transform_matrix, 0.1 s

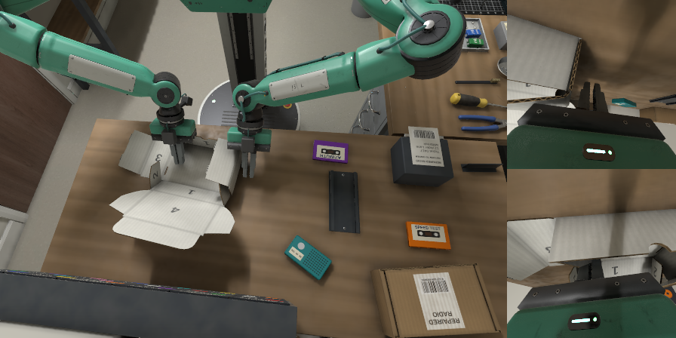R 541 -106 29, 51 0 -86, 0 100 0, 3. L 570 100 38, 66 -1 -75, 1 100 -1, 7. Base. Camera 857 179 752, -38 -9 -92, -10 99 -5
right matrix: -0.862 0.000 0.507 0.541 0.002 1.000 0.003 -0.106 -0.507 0.004 -0.862 0.029; gripper: 0.003
left matrix: -0.747 0.006 0.665 0.570 0.000 1.000 -0.009 0.100 -0.665 -0.006 -0.747 0.038; gripper: 0.007
base: 0.000 0.000 0.000

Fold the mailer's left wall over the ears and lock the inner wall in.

right matrix: -0.861 0.004 0.509 0.542 0.003 1.000 -0.003 -0.106 -0.509 -0.001 -0.861 0.027; gripper: 0.000
left matrix: -0.740 0.007 0.673 0.570 0.010 1.000 0.000 0.105 -0.673 0.006 -0.740 0.043; gripper: 0.009
